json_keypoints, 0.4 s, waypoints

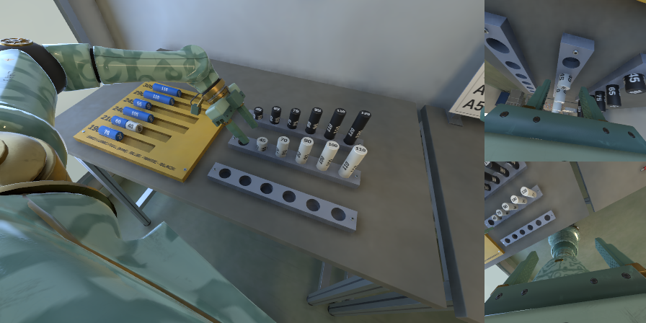R 399 -100 354, 0 0 -100, 0 -100 0, 110. L 486 288 68, 17 -65 -74, 97 25 0, 56. Base. Head 38 52. Camera 146 46 465, 49 38 -79, 61 -79 0
{"right": {"points": [399.5, -100.1, 474.3, 399.3, -35.1, 354.3, 399.4, -165.1, 354.3]}, "left": {"points": [465.3, 366.4, 157.0, 522.6, 297.8, 68.5, 449.4, 278.7, 68.2]}, "base": [0.0, 0.0, 0.000], "head": [0.661, 0.906]}

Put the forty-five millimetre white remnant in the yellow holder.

{"right": {"points": [399.1, -100.0, 474.4, 399.0, -35.0, 354.4, 399.0, -165.0, 354.4]}, "left": {"points": [470.5, 348.6, 132.0, 528.5, 276.7, 46.7, 455.3, 257.5, 46.6]}, "base": [0.2, 0.2, 0.000], "head": [0.660, 0.906]}
